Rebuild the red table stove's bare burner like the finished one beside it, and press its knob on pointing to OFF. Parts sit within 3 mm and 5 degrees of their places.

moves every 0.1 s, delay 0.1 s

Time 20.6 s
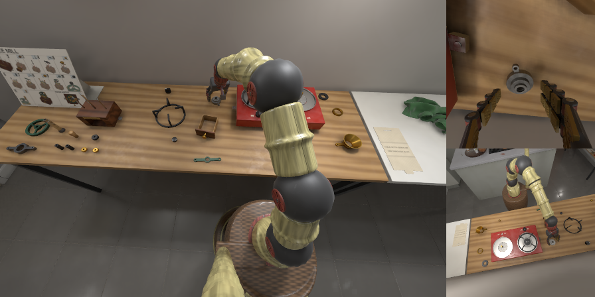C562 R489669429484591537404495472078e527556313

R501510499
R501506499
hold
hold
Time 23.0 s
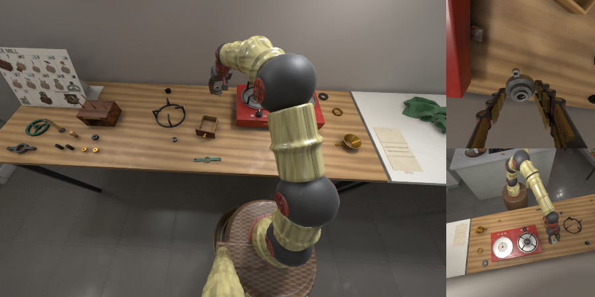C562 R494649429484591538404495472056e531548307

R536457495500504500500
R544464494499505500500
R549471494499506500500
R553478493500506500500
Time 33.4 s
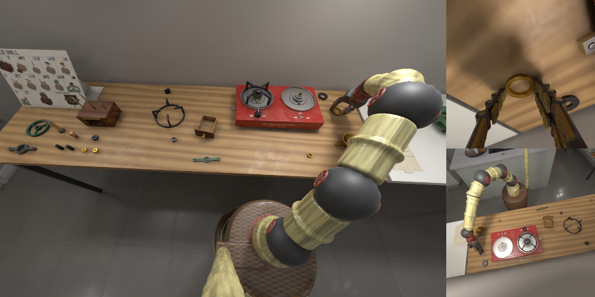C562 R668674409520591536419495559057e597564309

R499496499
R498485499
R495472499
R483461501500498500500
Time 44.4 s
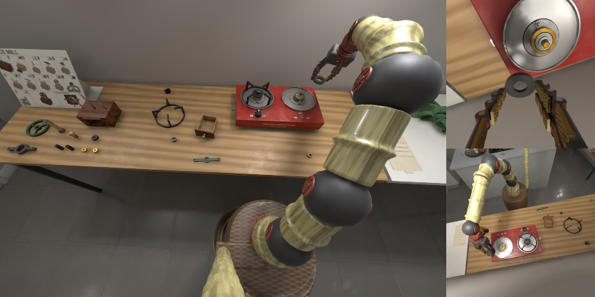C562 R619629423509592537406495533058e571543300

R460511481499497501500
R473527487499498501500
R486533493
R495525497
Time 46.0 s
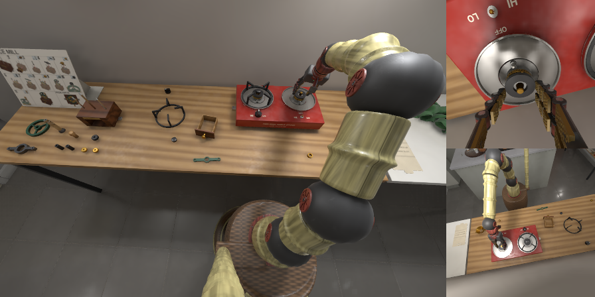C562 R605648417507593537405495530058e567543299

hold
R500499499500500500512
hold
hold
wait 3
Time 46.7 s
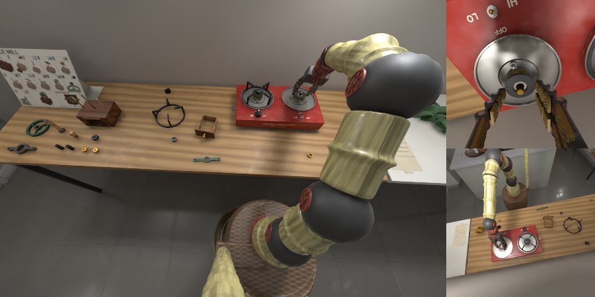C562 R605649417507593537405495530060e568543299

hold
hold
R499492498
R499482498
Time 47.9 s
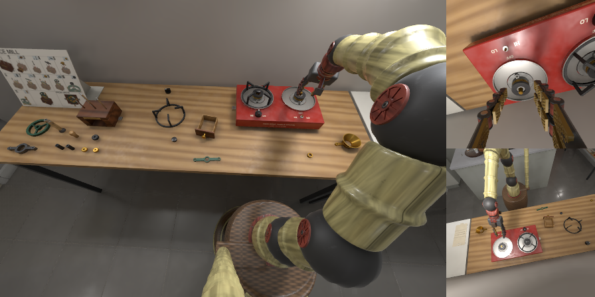C562 R597629395512591540405499531049e559531276

R495495482
hold
hold
hold
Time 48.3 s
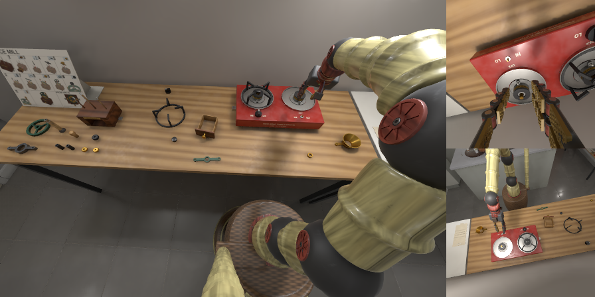C562 R595628389513591539405500531044e556529268

hold
hold
R501498497
hold
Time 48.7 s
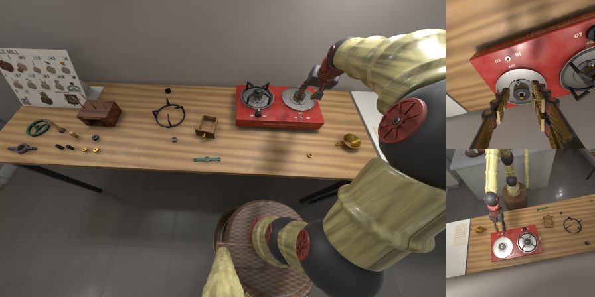C562 R595628389513591539405500531044e556529268

R501499499
hold
hold
hold
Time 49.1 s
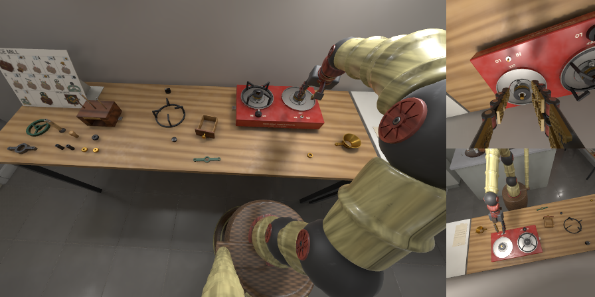C562 R596628389513591539405500532044e556529268

B500506500
B501516500
B502527500
B503538500
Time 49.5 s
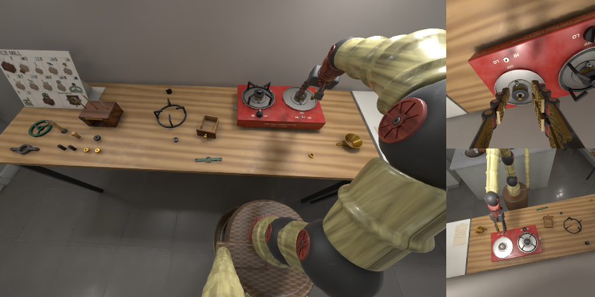C562 R595628389513591539405500531044e556529268

B504548500
B504557500
B504563500
B505567500
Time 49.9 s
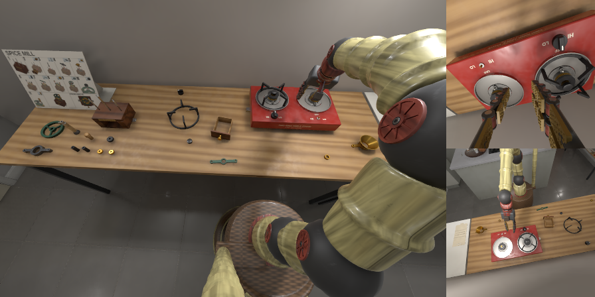C562 R595628389513591539405500531044e555529268

B505569501
B505570501
B505568500
B505564500
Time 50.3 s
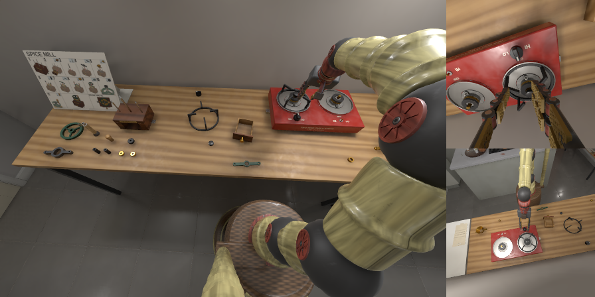C562 R596628389513591539405500532044e560529268

B504558500
B503551500
B503542500
B502532500
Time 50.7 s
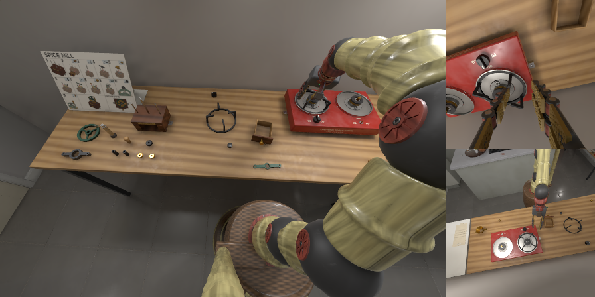C562 R596628389513591539405501532044e557528268

B502520500
B501509500
hold
hold
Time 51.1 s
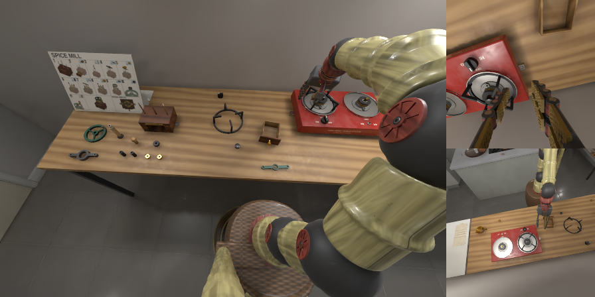C562 R597628389513591539405500532044e557529268

hold
hold
hold
hold
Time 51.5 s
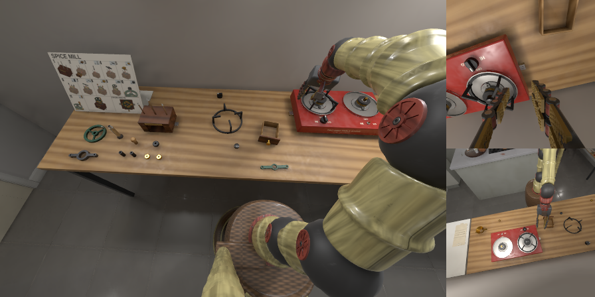C562 R596628389513591539405500531044e556529268

hold
R509501492500502500500
R520504485500504501500
R531508478500507502500
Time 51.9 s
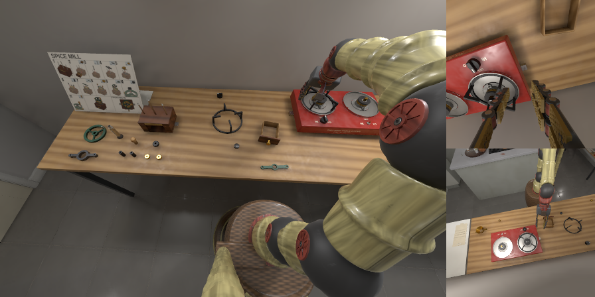C562 R598629387514591539406500533044e556529267

R538509474499508502500
R542511471499509502500
R544512470499510501500
R545512469499511501500
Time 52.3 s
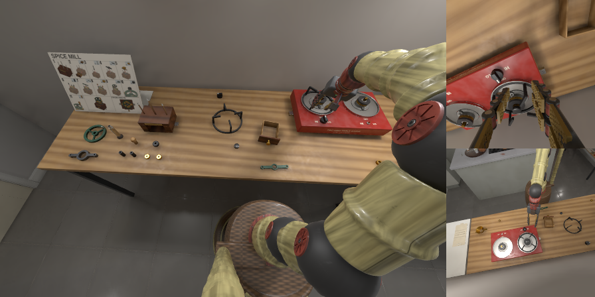C562 R614633377515592536410497544044e559529266

R544512469499510502500
R544512469499510502500
R544512469499511501500
R543512469499511501500
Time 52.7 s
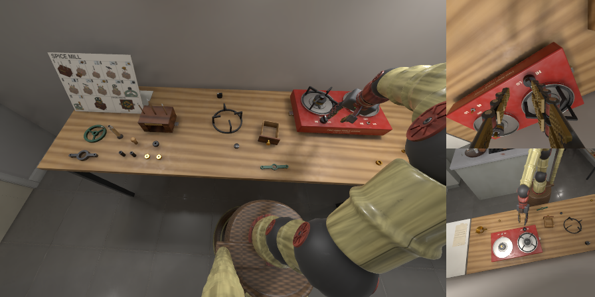C562 R634640363517593533419495558044e565530266

R543512469499510501500
R544512469499510501500
R544511469500510501500
R543512469500510501500
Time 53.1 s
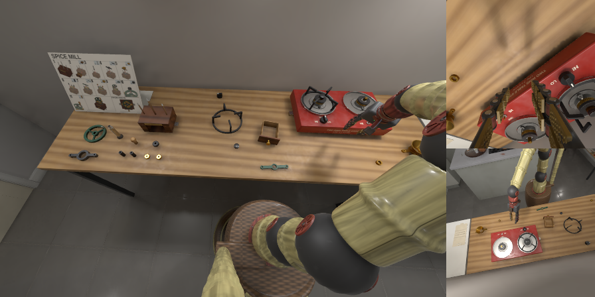C562 R653645351519594530428493569044e572532267

R543512469500510500500
R543511470499510499500
R543511470499510499500
R543513469499510499500
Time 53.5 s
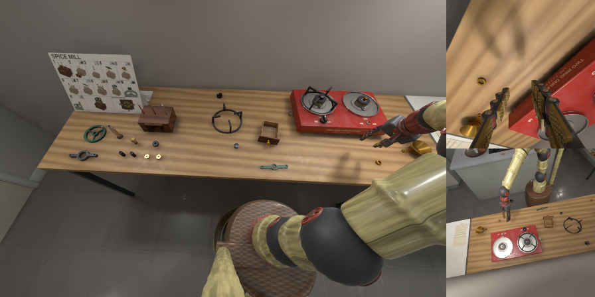C562 R669650340522594527437492577044e578534267

R542514470500509499500
R539516472500508499500
R534517476500507499500
R523518483499505499500
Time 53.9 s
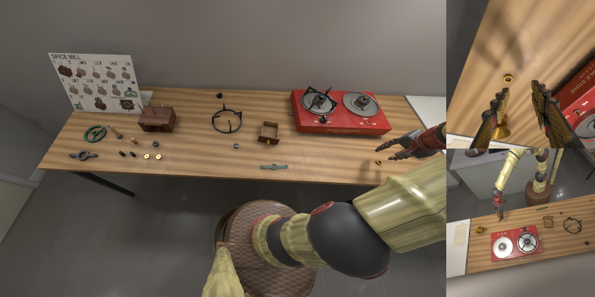C562 R686657329524594524447492584044e588538268

R512516491499503499500
R503509497
hold
R498498499
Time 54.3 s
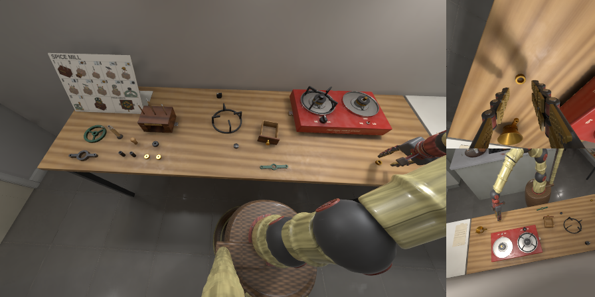C562 R691663325526594523450493586044e594542269

hold
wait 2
R499498500
R498498500
R498498500
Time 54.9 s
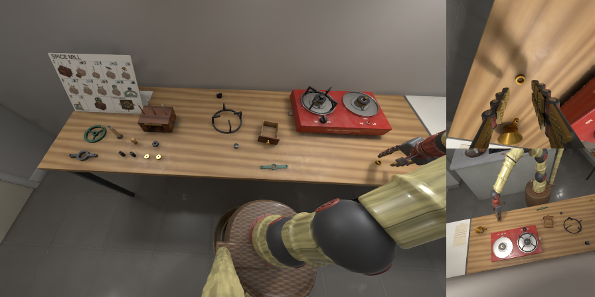C562 R691663325526594522450493586044e594542269

hold
hold
R502506502
R505514504
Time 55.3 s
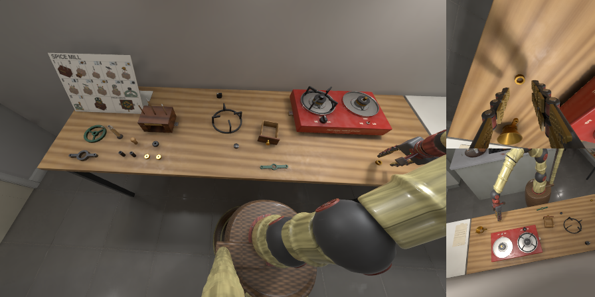C562 R691664326526594523450493586044e595542269

R506518504
R504516503501500499500
R501513501
R499510499
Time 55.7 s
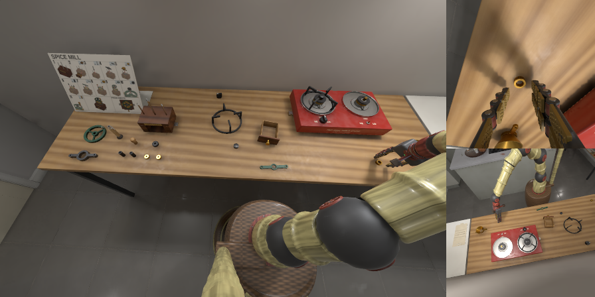C562 R693672327526594523450493586044e599546272

R499505499
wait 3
R499498499500500500472
hold
R499498499
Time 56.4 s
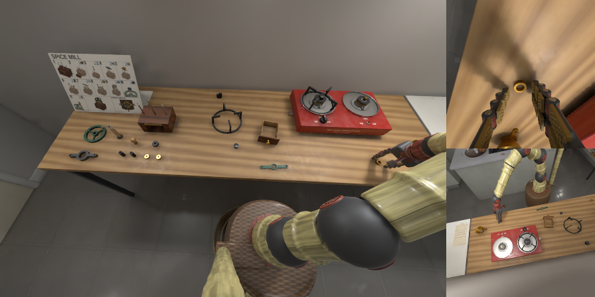C562 R693674328526594523450493586044e600547272

hold
hold
hold
hold
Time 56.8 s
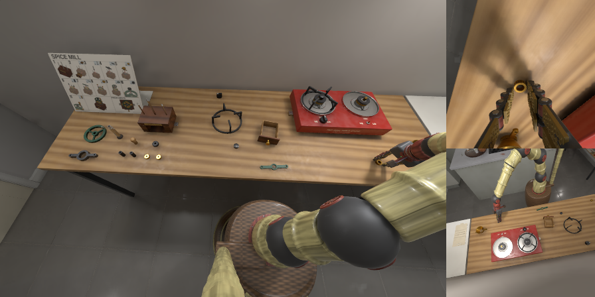C562 R693674327526594523450493586025e600547272

hold
R499498499500500500491
hold
R499492499
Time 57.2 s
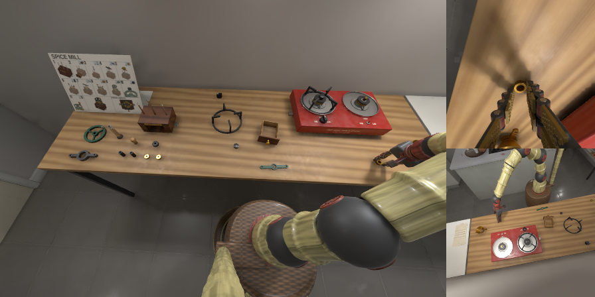C562 R693674327526594523450493586023e600547272

R499482499
R499469505500499500500
R498461514500498500500
R497460526500496500500
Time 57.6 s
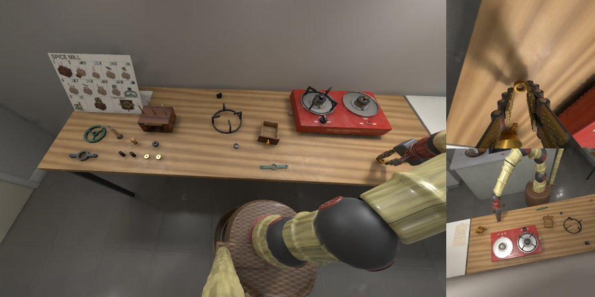C562 R693668328526594523450493586023e597544271

R497465536500495500500
R497471544500493500500
R497476548501493500500
R496479549501493500500
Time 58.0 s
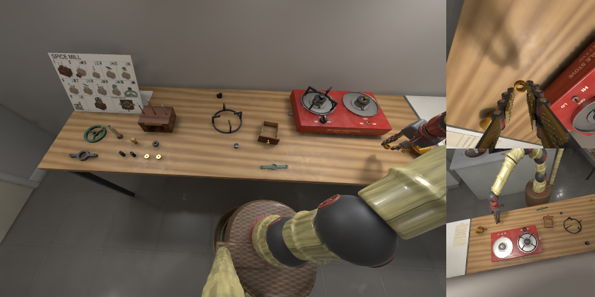C562 R692654342525594524444494582023e595542275

R495482549501493500500
R495484550501493500500
R496485551501493500500
R496485551501493500500
